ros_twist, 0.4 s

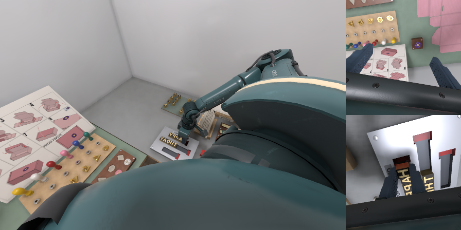R 276 -299 41, -3 10 -99, -35 93 10, 23. L 433 392 400, 0 0 -100, 0 100 0, 110. Base. Head -41 49. Camera 88 -51 593, 49 -43 -75, -66 -75 0

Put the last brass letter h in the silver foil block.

right_twist: {linear: {x: -0.002, y: 0.006, z: -0.018}, angular: {x: -0.19, y: -0.09, z: 0.00}}
right_gripper: {position: 0.000}
left_twist: {linear: {x: 0.000, y: 0.000, z: 0.000}, angular: {x: 0.00, y: 0.00, z: 0.00}}
left_gripper: {position: 0.110}
cmd_vel: {linear: {x: 0.000, y: 0.000}, angular: {z: 0.000}}
head: {pan: 0.00, tilt: 0.00}
